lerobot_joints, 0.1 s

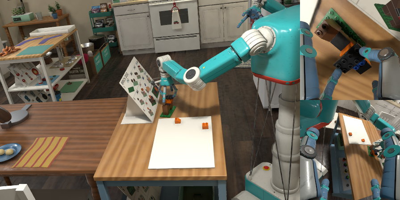R joints 56 45 -28 117 119 -73 74, 326 -53 419, -31 82 -48, 94 20 -27, 126, tips 0 -73 123, 72 0 123, 0 72 123, -72 0 123. L joints 35 47 -19 73 -128 98 45, 501 458 96, -1 1 -100, 82 57 0, 49, tips 0 31 122, 85 0 118, 0 -31 123, -76 0 121. Torso joints 526. Base. Camera -861 1404 912, 77 -46 -45, -57 -81 -14
{"right_j1.pos": 56.4, "right_j2.pos": 44.7, "right_j3.pos": -28.0, "right_j4.pos": 116.9, "right_j5.pos": 119.5, "right_j6.pos": -73.1, "right_j7.pos": 74.4, "right_grip.pos": 100, "right_thumb_x.pos": 0.0, "right_thumb_y.pos": -72.6, "right_thumb_z.pos": 123.2, "right_index_x.pos": 72.4, "right_index_y.pos": 0.0, "right_index_z.pos": 123.3, "right_middle_x.pos": 0.0, "right_middle_y.pos": 72.4, "right_middle_z.pos": 123.3, "right_ring_x.pos": -72.4, "right_ring_y.pos": 0.0, "right_ring_z.pos": 123.3, "left_j1.pos": 35.3, "left_j2.pos": 46.9, "left_j3.pos": -19.2, "left_j4.pos": 72.6, "left_j5.pos": -127.8, "left_j6.pos": 97.9, "left_j7.pos": 44.6, "left_grip.pos": 39, "left_thumb_x.pos": 0.0, "left_thumb_y.pos": 30.7, "left_thumb_z.pos": 122.5, "left_index_x.pos": 85.1, "left_index_y.pos": 0.0, "left_index_z.pos": 117.5, "left_middle_x.pos": 0.0, "left_middle_y.pos": -31.4, "left_middle_z.pos": 122.8, "left_ring_x.pos": -75.6, "left_ring_y.pos": 0.0, "left_ring_z.pos": 121.3, "t1.pos": 526.4, "forward.pos": 0.0, "left.pos": 0.0, "turn_left.pos": 0.0}

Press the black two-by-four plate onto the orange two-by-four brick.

{"right_j1.pos": 56.4, "right_j2.pos": 44.7, "right_j3.pos": -28.0, "right_j4.pos": 117.0, "right_j5.pos": 119.4, "right_j6.pos": -73.1, "right_j7.pos": 74.4, "right_grip.pos": 100, "right_thumb_x.pos": 0.0, "right_thumb_y.pos": -72.5, "right_thumb_z.pos": 123.2, "right_index_x.pos": 72.3, "right_index_y.pos": 0.0, "right_index_z.pos": 123.3, "right_middle_x.pos": 0.0, "right_middle_y.pos": 72.3, "right_middle_z.pos": 123.3, "right_ring_x.pos": -72.3, "right_ring_y.pos": 0.0, "right_ring_z.pos": 123.3, "left_j1.pos": 35.5, "left_j2.pos": 46.8, "left_j3.pos": -19.3, "left_j4.pos": 72.2, "left_j5.pos": -127.8, "left_j6.pos": 97.8, "left_j7.pos": 44.5, "left_grip.pos": 27, "left_thumb_x.pos": 0.0, "left_thumb_y.pos": 13.9, "left_thumb_z.pos": 116.4, "left_index_x.pos": 85.3, "left_index_y.pos": 0.0, "left_index_z.pos": 117.6, "left_middle_x.pos": 0.0, "left_middle_y.pos": -6.2, "left_middle_z.pos": 112.7, "left_ring_x.pos": -75.7, "left_ring_y.pos": 0.0, "left_ring_z.pos": 121.3, "t1.pos": 526.4, "forward.pos": -0.2, "left.pos": 0.2, "turn_left.pos": 0.0}
